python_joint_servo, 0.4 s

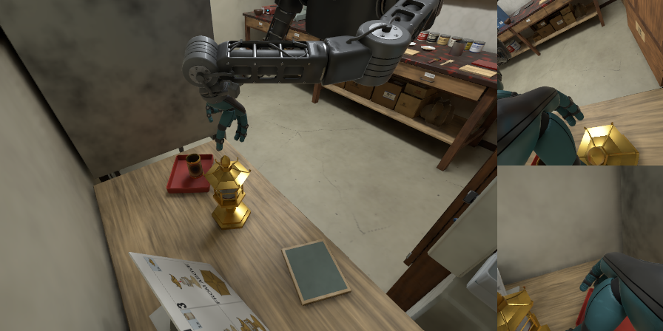R joints 11 16 -36 115 -3 -64 86, 534 -9 266, 30 64 -71, 90 -43 0, 42, tips 15 8 124, 15 85 126, 7 44 74, -10 40 66. L joints 77 23 -76 58 94 -103 -121, 606 177 308, 25 10 -96, 88 39 27, 73, tips 15 -3 124, 24 -91 125, 6 -90 125, -10 -41 65. Torso joints 530. Camera 847 652 690, -40 -63 -66, -84 55 -2
right.servo_j([0.199, 0.271, -0.630, 2.013, -0.045, -1.114, 1.493])
right.gripper.move(0.042)
right.move_thumb(0.015, 0.008, 0.124)
right.move_index(0.015, 0.085, 0.126)
right.move_middle(0.007, 0.044, 0.074)
right.move_ring(-0.010, 0.040, 0.066)
left.servo_j([1.350, 0.407, -1.320, 1.006, 1.639, -1.794, -2.115])
left.gripper.move(0.073)
left.move_thumb(0.015, -0.003, 0.124)
left.move_index(0.024, -0.091, 0.125)
left.move_middle(0.006, -0.090, 0.125)
left.move_ring(-0.010, -0.041, 0.065)
torso.move(0.530)

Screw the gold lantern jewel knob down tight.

right.move_thumb(0.015, 0.008, 0.125)
left.servo_j([1.317, 0.661, -1.274, 1.455, 1.736, -1.724, -1.696])
left.move_thumb(0.015, -0.003, 0.125)
left.move_ring(-0.010, -0.041, 0.066)
